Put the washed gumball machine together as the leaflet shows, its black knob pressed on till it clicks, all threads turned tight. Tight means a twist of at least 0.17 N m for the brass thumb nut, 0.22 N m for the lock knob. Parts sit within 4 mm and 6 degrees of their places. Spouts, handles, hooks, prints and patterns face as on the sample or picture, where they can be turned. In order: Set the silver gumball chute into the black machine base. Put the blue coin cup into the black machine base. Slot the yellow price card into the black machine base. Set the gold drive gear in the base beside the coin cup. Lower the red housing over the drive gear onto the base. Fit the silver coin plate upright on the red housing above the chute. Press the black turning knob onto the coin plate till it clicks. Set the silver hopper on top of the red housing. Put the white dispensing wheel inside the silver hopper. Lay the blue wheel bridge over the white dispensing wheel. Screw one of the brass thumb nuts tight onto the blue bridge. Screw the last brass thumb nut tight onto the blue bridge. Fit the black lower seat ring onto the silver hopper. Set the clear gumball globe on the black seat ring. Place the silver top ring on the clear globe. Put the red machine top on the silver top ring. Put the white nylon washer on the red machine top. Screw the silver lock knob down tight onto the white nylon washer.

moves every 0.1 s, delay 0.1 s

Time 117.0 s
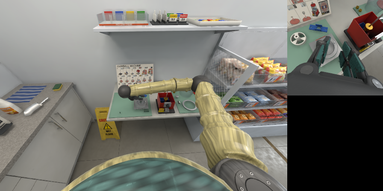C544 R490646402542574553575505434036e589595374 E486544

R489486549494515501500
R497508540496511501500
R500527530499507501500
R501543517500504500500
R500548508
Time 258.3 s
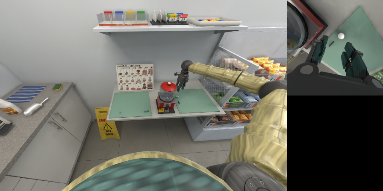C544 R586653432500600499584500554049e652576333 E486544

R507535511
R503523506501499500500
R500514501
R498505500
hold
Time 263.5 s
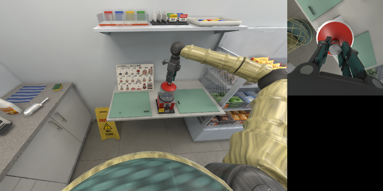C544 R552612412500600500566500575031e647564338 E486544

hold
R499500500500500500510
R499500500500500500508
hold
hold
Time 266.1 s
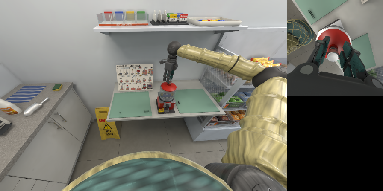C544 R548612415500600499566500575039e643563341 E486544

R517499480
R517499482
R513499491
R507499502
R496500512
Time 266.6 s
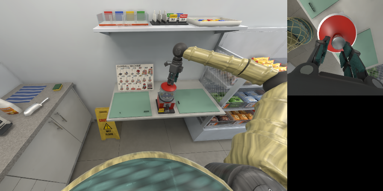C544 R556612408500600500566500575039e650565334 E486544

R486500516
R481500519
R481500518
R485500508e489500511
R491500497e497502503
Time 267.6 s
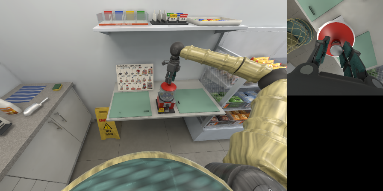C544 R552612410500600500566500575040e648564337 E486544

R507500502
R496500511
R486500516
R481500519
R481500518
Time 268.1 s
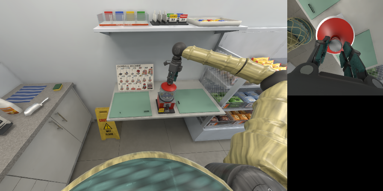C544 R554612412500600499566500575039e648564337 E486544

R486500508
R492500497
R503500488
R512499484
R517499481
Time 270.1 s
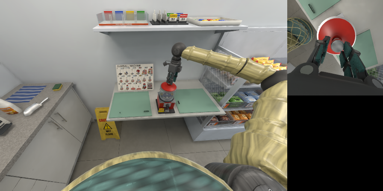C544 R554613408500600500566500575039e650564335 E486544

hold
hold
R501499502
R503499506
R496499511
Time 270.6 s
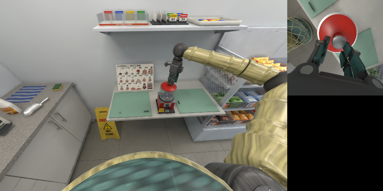C544 R556613408501600500566500575039e651564334 E486544

R486500516
R481500520
R481500518
R485500508
R492500497
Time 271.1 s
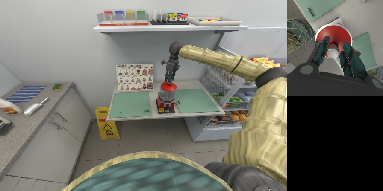C544 R550613415500600499566501575039e644563341 E486544

R503499488e508505493
R513499483
R517499481
R517499482
R513499491
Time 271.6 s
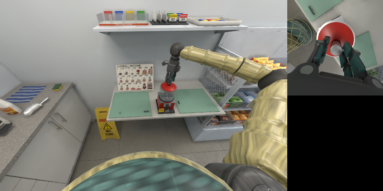C544 R552613410500600500566500575039e648564337 E486544

R507499502
R496500511
R485501516
R481500519
R481500518
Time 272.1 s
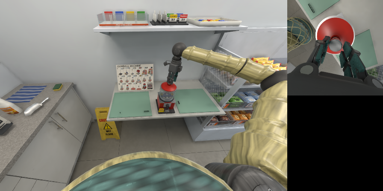C544 R554613412500600499566500575039e648564337 E486544

R486500508
R492500497
R503499488
R512499484
R517499481
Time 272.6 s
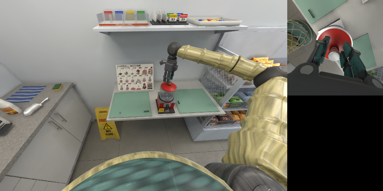C544 R549613413501600500566500575039e644563340 E486544

R517499481e517506482
R514499491e512507488
R507499501
R494499509
R483501511500500500490
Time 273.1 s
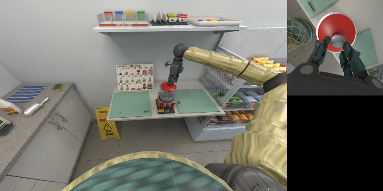C544 R556613409500600500566500575039e650566334 E486544

R486501509
R495500503
hold
hold
hold
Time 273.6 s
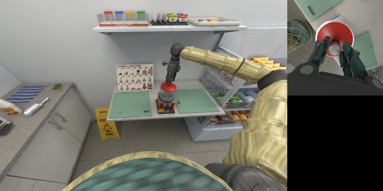C544 R552614412500600500566500575032e647565338 E486544

R499500500500503499500
R499500500500515500496
R499500500500529500500
R499500500500538500500
R499500500500541500500
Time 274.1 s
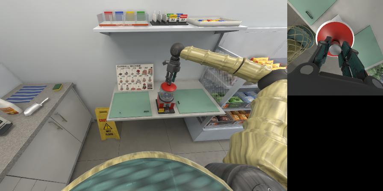C544 R552614412500600500581500559031e647564338 E486544

R499500500500539500500e500501500
R499500500500533500500
R499500500500520500500
hold
hold
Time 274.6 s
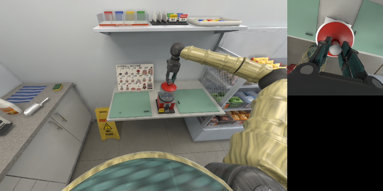C544 R552613412500600500600500502031e647563338 E486544

hold
R499500500500511500504
R499500500500521500500
R499500500500516500500
R499500500500506500500
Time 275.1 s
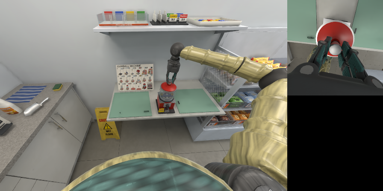C544 R552613412500600500599500486031e647563338 E486544

hold
hold
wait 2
R499500500500512500500
R499500500500521500500
R499499500500516500500
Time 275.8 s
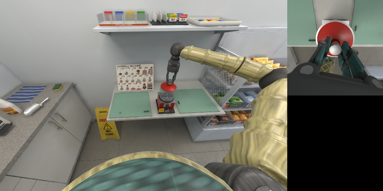C544 R552613412500600500597500474031e647563338 E486544

hold
hold
R499499500500521500500e501504500
R499499500500539500500
R499499500500530500500
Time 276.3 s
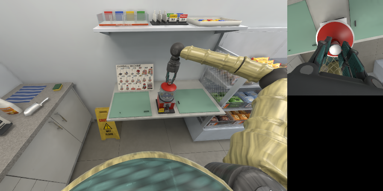C544 R552613412500600500587500450031e647563338 E486544

R499499500500512500500
hold
hold
R499499500500511500500
R499499500500521500500
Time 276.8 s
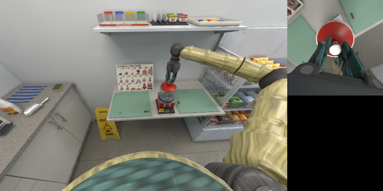C544 R552614412500600500570500429031e647563338 E486544

R499499500500516500500
hold
hold
R499499500500501500510
R499499500500501500507
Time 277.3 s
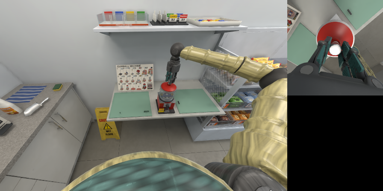C544 R552614412500600500555500416031e647562337 E486544

hold
hold
R500500499500499499500
R500500499500495499500
R499500500500490500500
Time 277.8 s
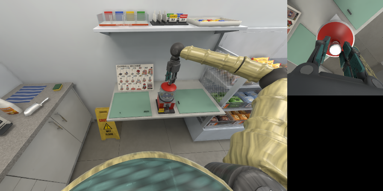C544 R552613412500600500554499416038e647562338 E486544

R499499500500483500500
R499499499500476500500
R499499499500471500500e500503500
R500500500500469500500
R500500500500468500500
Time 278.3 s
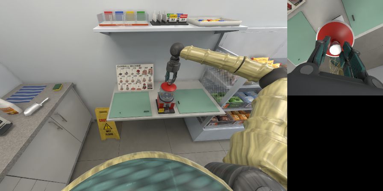C544 R552613412501600500580499440038e647562338 E486544

R499499500500468500500
R499499499500468500500
R499499499500468500500e501504500
R499499499500468500500
R500500500500469500500
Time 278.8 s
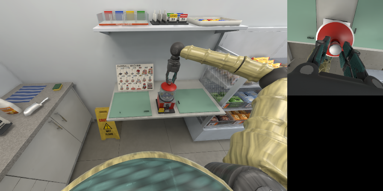C544 R552613412500600500600500496038e647563338 E486544

R499500500500469500500
R499499499500468500500
R499499499500469500500
R500499499500471500500e501505500
R500500500500476500500
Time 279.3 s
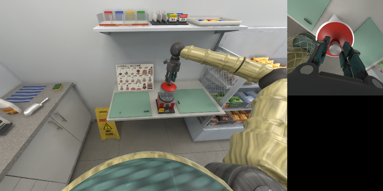C544 R552613412500600500586500552038e647563338 E486544

R499500500500482500500
R499500500500489500500
R499499500500494500500
R501499501500497500500
R501500504
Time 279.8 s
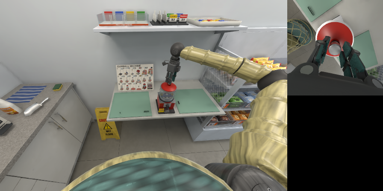C544 R552613412500600500566500575038e647565338 E486544

R494500509
R486500514
R484500510
R490501500
R503500488
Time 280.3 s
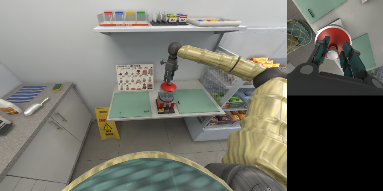C544 R548613415500600499566500575038e644564342 E486544

R514498482
R518499479
R517499481
R514499491
R508499501
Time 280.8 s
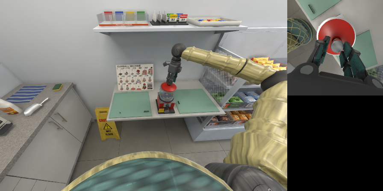C544 R554613409500600501566499576039e650565335 E486544

R496499510
R485500516
R480500520e482498519
R481500519e483501518
R485500509
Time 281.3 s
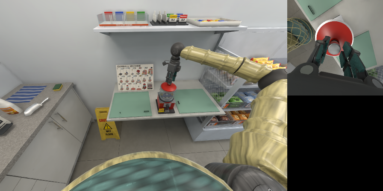C544 R552613413500600499565500576039e646564339 E486544

R491500498
R502500489
R513499483
R518499479
R518499480
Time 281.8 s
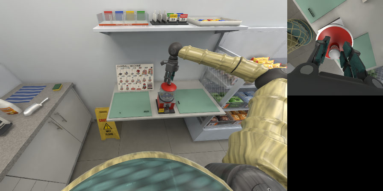C544 R550613412500600500566500576039e646564338 E486544

R514500491
R508500501
R494499509
R484500511500500500490
R486500509
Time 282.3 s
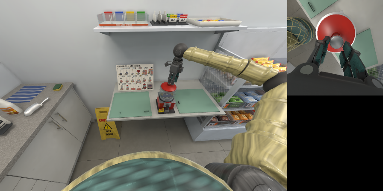C544 R555613410500600500566500575038e650565335 E486544

R494500503
hold
R499499500500503500500
R499499500500516500496
R499499500500530500500
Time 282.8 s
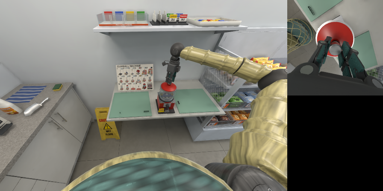C544 R552614412500600500567500574031e647564338 E486544

R499499500500539500500e500501500
R499499500500541500500
R499499500500539500500
R499499499500534499500
R499499500501521499500
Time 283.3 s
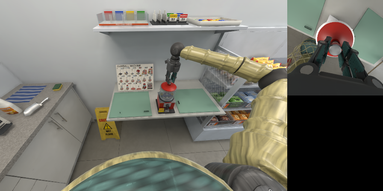C544 R552613412500600499598500520032e647563338 E486544

hold
hold
hold
R499499499500512500504
R499499499500521500500e501503500
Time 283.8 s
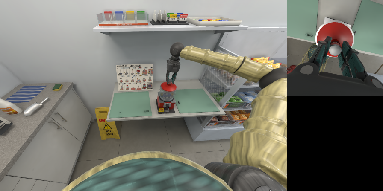C544 R552613412501600500600499501031e647563338 E486544

R499499500500516501500
R499499500500507501500
R499499500500503500500
hold
hold
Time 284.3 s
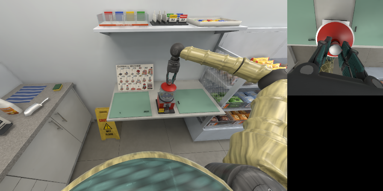C544 R552614412500600500598500481031e647564338 E486544

hold
R499499500500513500500
R499499500500522500500
R499499500500517500500
hold
hold
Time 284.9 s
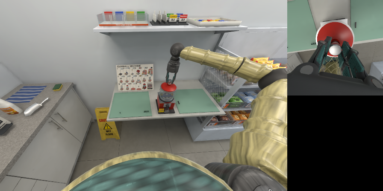C544 R552614412500600500593500463031e647563338 E486544

R499499500500501500517
hold
hold
hold
R499498499
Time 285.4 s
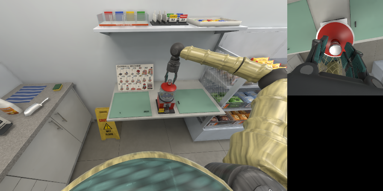C544 R552614412500600500592500461048e647563338 E486544

R499489499
R500479498501500500522
R503472492
R508471482
R517477466
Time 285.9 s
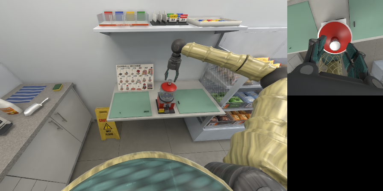C544 R553606410500600500592500460069e648561336 E486544

R525486453e528508466
R530491445
R529493444499500500500
R523494453
R517495464
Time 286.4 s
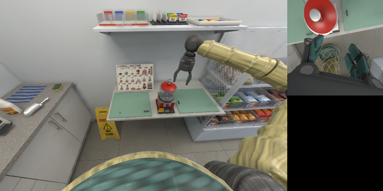C544 R565598387500600501592501460070e662563318 E486544

R511497477
R507498487
R503499494
hold
hold
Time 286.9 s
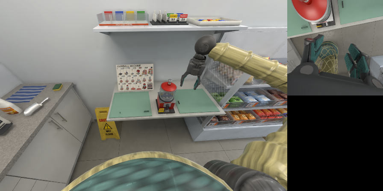C544 R572596375500600500592500460070e668566308 E486544

hold
hold
hold
hold
hold
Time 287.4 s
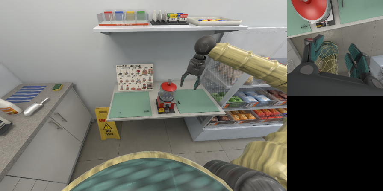C544 R572596375500600500592500460070e668566308 E486544

hold
hold
hold
hold
hold
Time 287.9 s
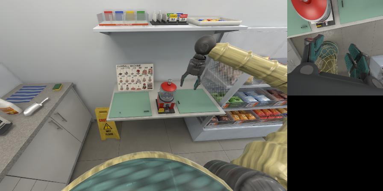C544 R572596375500600500592500460070e668566308 E486544

done
